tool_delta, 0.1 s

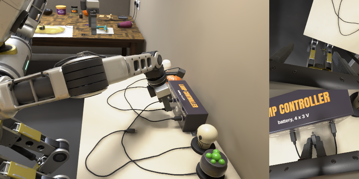R 160 465 653, 42 91 6, 15 0 -99, 12. L -164 262 921, 0 100 0, 27 0 -96, 110. Base. Camera 519, 4 52 85, 100 -7 0

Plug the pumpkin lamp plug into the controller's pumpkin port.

R507500503500500500488
